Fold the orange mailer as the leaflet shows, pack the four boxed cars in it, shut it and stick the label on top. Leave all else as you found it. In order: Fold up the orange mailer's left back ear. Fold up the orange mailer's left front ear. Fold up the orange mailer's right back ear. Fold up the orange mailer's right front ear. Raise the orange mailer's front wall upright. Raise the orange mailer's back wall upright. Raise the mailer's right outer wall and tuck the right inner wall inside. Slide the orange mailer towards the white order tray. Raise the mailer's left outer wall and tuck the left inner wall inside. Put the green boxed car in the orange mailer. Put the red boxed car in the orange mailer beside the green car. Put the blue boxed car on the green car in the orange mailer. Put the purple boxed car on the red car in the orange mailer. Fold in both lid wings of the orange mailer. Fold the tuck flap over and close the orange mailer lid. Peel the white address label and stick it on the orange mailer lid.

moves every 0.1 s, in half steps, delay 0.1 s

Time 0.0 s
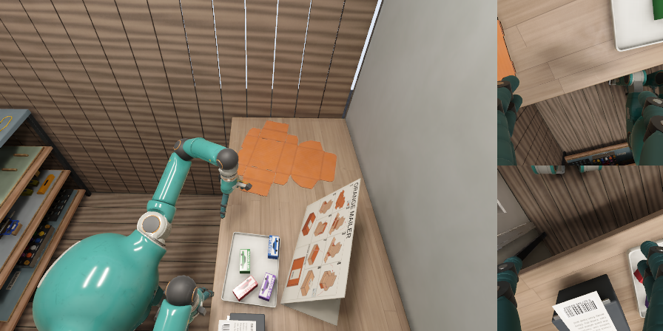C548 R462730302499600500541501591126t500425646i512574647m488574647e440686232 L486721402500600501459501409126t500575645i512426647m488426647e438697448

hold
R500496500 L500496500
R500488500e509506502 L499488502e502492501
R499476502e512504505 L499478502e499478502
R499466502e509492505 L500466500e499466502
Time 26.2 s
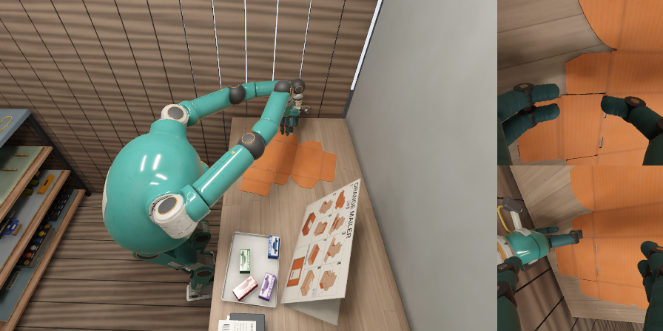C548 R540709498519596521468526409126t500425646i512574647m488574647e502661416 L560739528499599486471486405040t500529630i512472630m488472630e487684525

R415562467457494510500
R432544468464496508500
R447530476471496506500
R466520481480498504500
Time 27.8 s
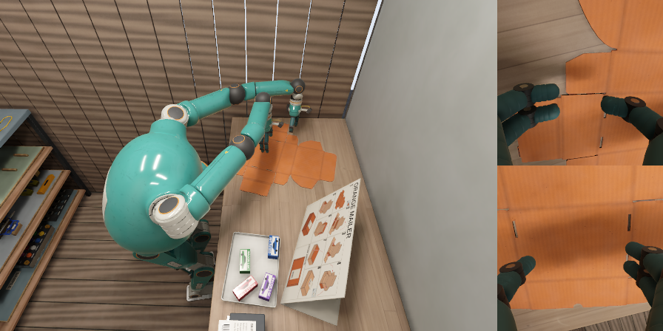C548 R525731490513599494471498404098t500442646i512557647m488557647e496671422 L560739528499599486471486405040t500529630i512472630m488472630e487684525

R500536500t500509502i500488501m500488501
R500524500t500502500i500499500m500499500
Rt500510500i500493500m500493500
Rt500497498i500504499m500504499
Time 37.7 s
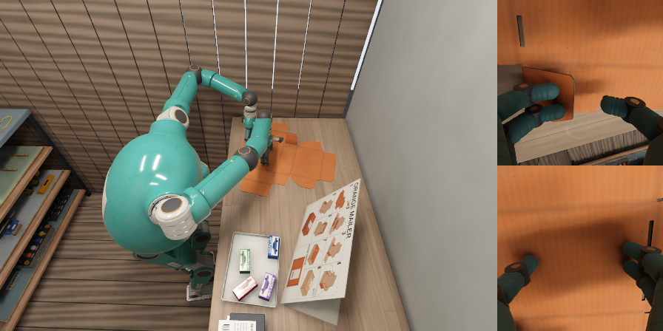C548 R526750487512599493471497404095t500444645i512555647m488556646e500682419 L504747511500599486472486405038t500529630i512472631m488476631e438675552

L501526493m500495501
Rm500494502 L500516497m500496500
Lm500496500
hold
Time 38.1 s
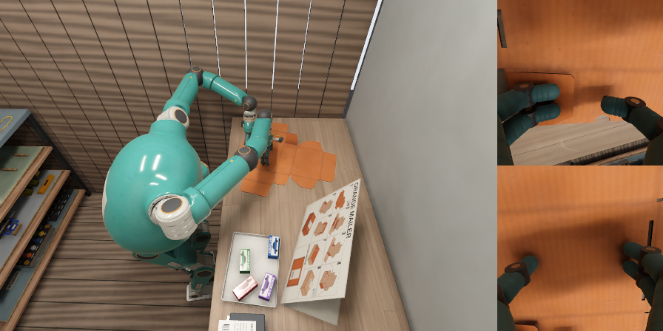C548 R526749487512599493471497404095t500444645i512555647m488556646e500682419 L503751510500599485472486405041t500529630i512472631m488471631e439676552

hold
Rt500503500i500496500m500493501 L503482508t500504500i500496500m500494500
R500518503t500512499i500488499m500487500 L507462516t500507505i500487511m500484511
R500506503i500488498 L511452533t500515514i500484515m500479516
R501488498i500488493m500486499 L515450544t500522515i500481513m500473514
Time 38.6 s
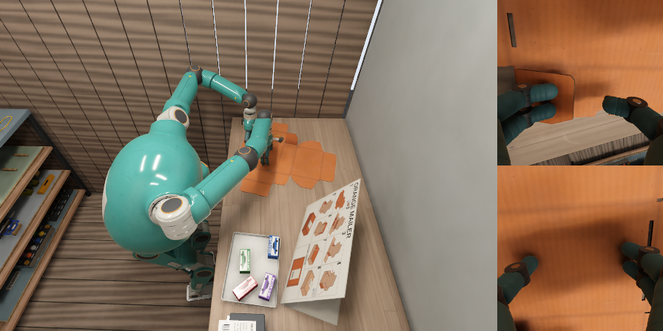C548 R526750487512599493471497404088t500447645i512548646m488556646e500682419 L504745513500599485472486405055t500534633i512464637m488460637e437673552

R503476481507500498500t500507498i500486485m500486495 L520442541t500518510i500488506m500487506
R504472459510500501500t500504497i500488486m500487486 L526438525501500498500i500490502m500496501
R504480440513500503500t500504495i500491491m500488486 L538454493505500497500m500503500
R502486433513498503500t500507491i500497497m500490490 L550476466508498494500t500502499
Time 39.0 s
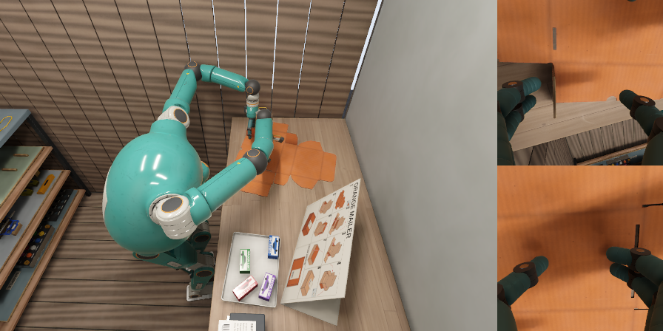C548 R527745481512599499471502404058t500457642i512531632m488535637e514677405 L509732520501599486473487405093t500555646i512447646m488443647e440671551

R501488432512498505500t500512488i500498500m500497496 L555490452508498491500
R502488433512498505500t500510490m500497499 L553494448509500489500
R508490433510498506500t500510498i500494498m500494498 L554498446509500489500
R513494432509500505500t500494506i500499500m500499500 L554504446509498489500
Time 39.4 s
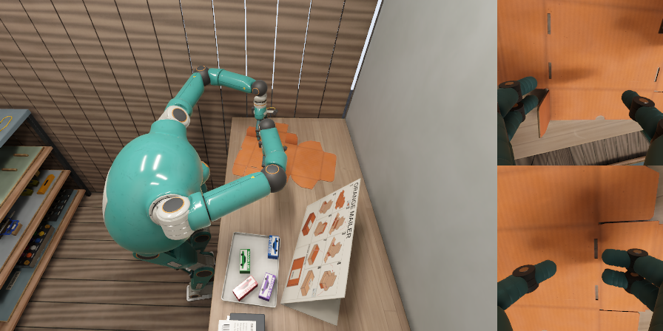C548 R528742466510599508472511405042t500470630i512528631m488529631e525675384 L521729510509599493473495404094t500556645i512445646m488444647e453677548

R522502437506500502500t500496501 L545526457508498491500
R531506442t500499497m500502501 L533550468507500495500
R537510448t500503495 L517566483503500497500
R539510452t500503497 L504570495
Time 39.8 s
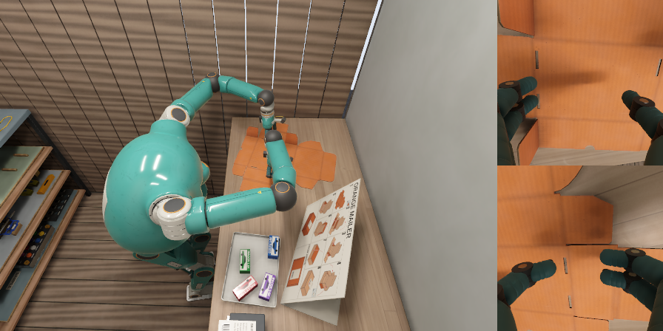C548 R534743451508599512471514405042t500469631i512527631m488528631e529676369 L531738501514599498473502404094t500556645i512445646m488444647e462684544

R525508468t500504498i500496498m500495498 L499546502
Rt500501500i500501500m500500499 L499516502
R500500500500500500500i500501500m500501500
hold
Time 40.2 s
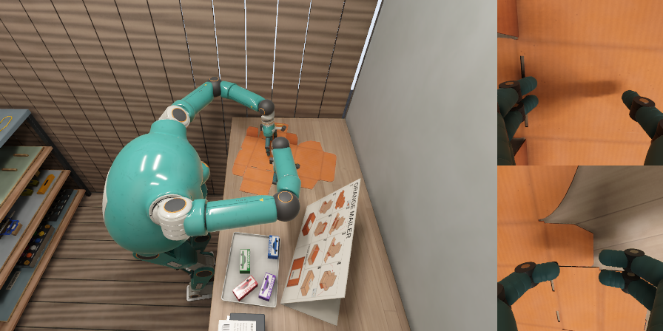C548 R537743447508599512471514405039t500471630i512527630m488527630e530676365 L531744501514599498473502404094t500556645i512445646m488444647e461687545

hold
hold
L498500499
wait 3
R501534498502498501500 L498522496502498501500
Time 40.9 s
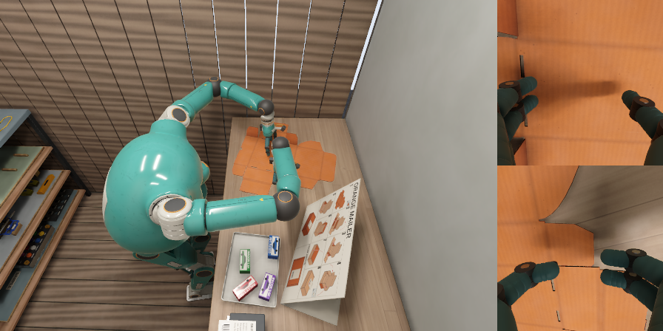C548 R537743447508599512471514405040t500471630i512528630m488528630e530676365 L530744501514599498473502404094t500556645i512445646m488444647e461687545

R500564497502496501500 L497542492
R501560498 L498542493499498502500
R503536503 L500528497
R504520511 L498526499499500502500
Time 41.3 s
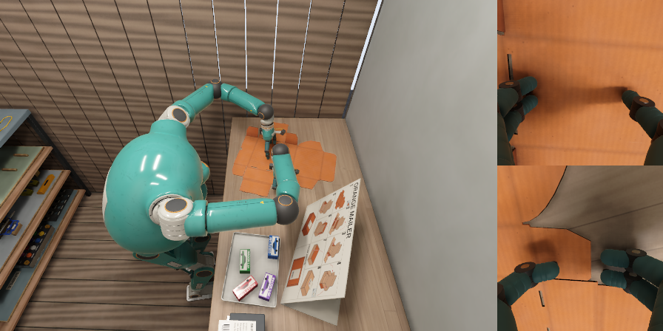C548 R537754447507599513473514405040t500471630i512528630m488528630e529682366 L530749499515599499475503403095t500556645i512445646m488443646e462689544

R506508518 L499526502m500503501
R507508522
R506506521m500500502 Lm500504501
R504502514i500501501
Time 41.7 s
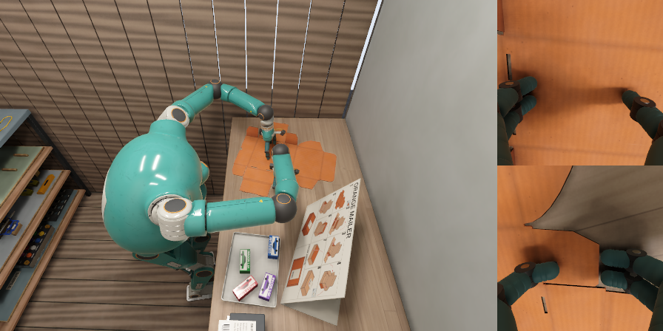C548 R538754450507599512473514405040t500471630i512528630m488528629e529683369 L530749499515599499475503403095t500556645i512445646m488443646e462690544

R505498510 Lm500505502
R503494508i500499501m500499502
R503488508i500498501m500498502 L499524502t500500501m500506502
R503480508i500497500m500497501
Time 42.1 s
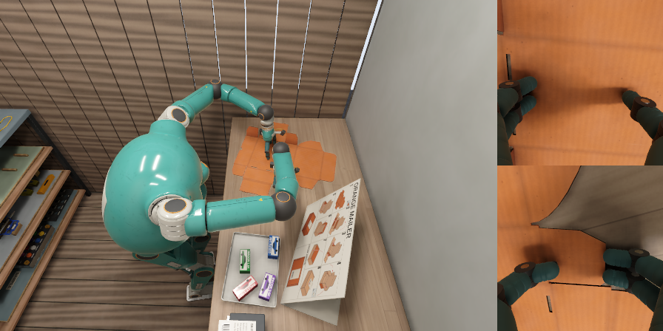C548 R538753450507599512473514405043t500470630i512531632m488531632e529682370 L530749499514599499475503403095t500556645i512445646m488443645e462690544

R505474510i500496499m500496500 Lm500507502
R507470514500500500500i500495498m500494499 Lt500500501
R507466519i500494498m500494498 Lm500507503
R509464526i500493498m500493498
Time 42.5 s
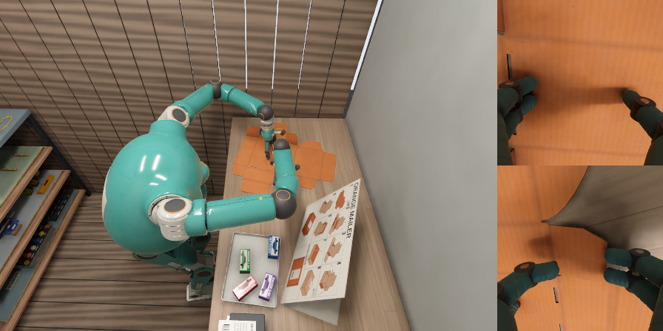C548 R539748451507599512473513405044t500470630i512532632m488532633e529679371 L530749499514599499475503403095t500556646i512445646m488443646e462689544

R510466535i500493497m500492497 Lt500500501m500508503
R512470544i500492497m500492497
R515480550m500491498 Lm500509502
R516492556i500494499
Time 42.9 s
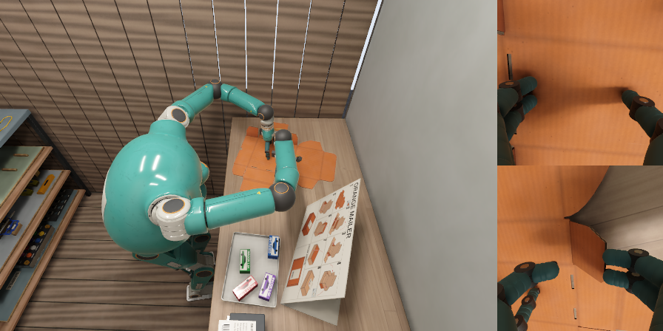C548 R541740458507599512473513405040t500470630i512527629m488528629e527676378 L530749499515599500475503403095t500556646i512445646m488443647e462689544

R516502556
R514514554i500501502m500499503
R514524551i500504503m500502504 Lt500499499m500509501
R512532544i500506504m500505505
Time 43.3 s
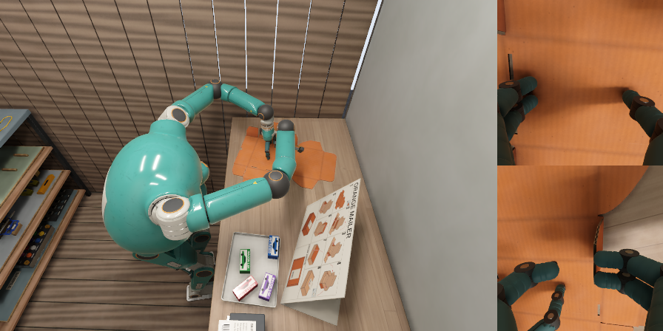C548 R544739469507599512473514405033t500471630i512522628m488519627e523677391 L530749500515599500475503403095t500557646i512445646m488444647e462689544

R511534539i500505502m500506504
R512534529m500505502 Lm500509502
R510538522i500502500m500505501 Lt500498501
R507534516m500504500 Lt500497501
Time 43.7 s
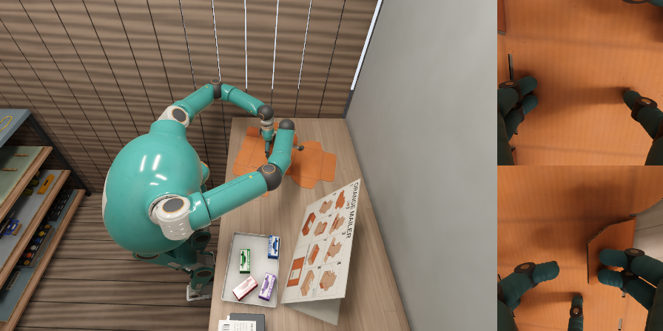C548 R546748477507599513473514405039t500470630i512527631m488527632e518682399 L530749500515599500475504403096t500557645i512445646m488444646e462689544

R503524508500500500500 Lm500510502
R501496498
R499468489m500502500
R494452471m500501499 Lt500497501
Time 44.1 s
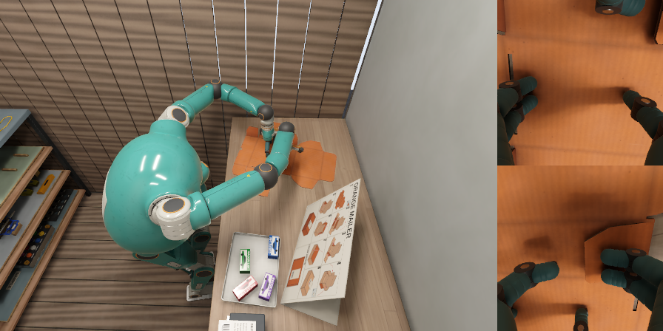C548 R546748477507599513473514405041t500470630i512528631m488529632e518681399 L530749500515599500475504403096t500557645i512445646m488444646e462689544

R485448456m500500499
R472442452m500499499 Lt500496501m500511502
R456442457m500498500
R434464467
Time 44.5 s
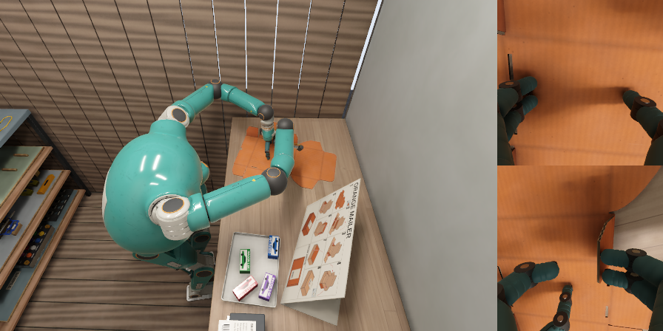C548 R539734466508599513473514405041t500470630i512528631m488529631e525673385 L530749500515599500475503403095t500557645i512445646m488444646e462689544

R416492478
R407512486 Lt500496501m500512502
R407518489
R404520489
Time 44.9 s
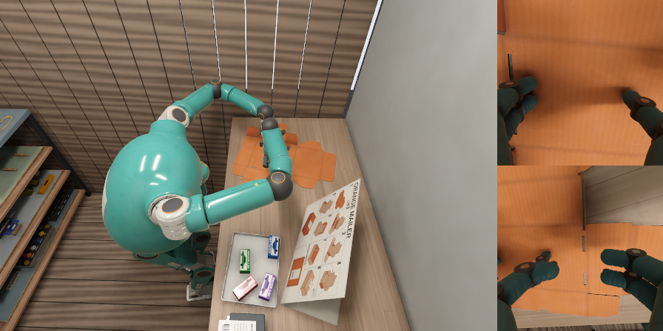C548 R522734462508599513473514405040t500470630i512528631m488528631e526672381 L530749500515599500475503403095t500557645i512445646m488444646e462689544

R406522490
R407528491 Lm500513502
R412534495500500503500 Lt500495500
R416544502
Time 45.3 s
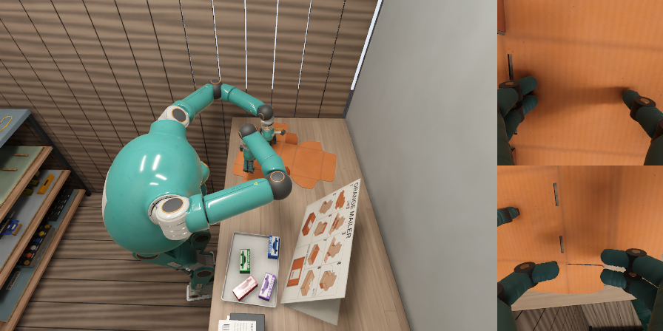C548 R501739460508599513473514405040t500470630i512528631m488528631e525674385 L530749500515599500475503403095t500557646i512445646m488444646e462689544

R427550506
R458534506 Lt500495501
R487512502 Lm500514502
hold
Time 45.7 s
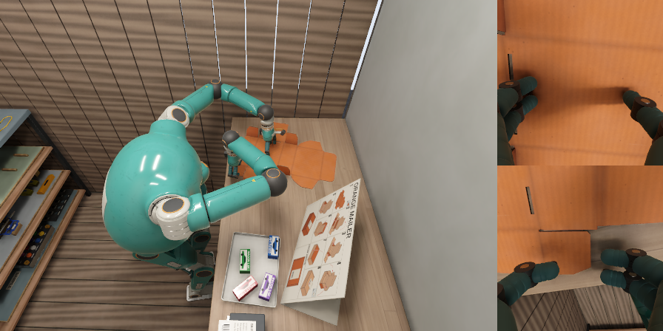C548 R488747460507599513473514405040t500470630i512528631m488528631e523678390 L530749500515599500475504403095t500557645i512445646m488444646e462689544

Lt500494501
hold
hold
R505502504 Lm500515502
hold
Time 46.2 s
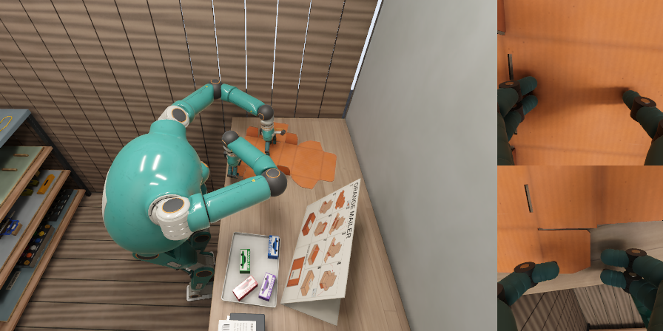C548 R488747461507599513473514405040t500470630i512528631m488528631e523678390 L530749500515599500475503403095t500557645i512445646m488444646e462689544

R503502503
hold
Lt500493501
Lm500516502
R504514501
R507534501
R507542501
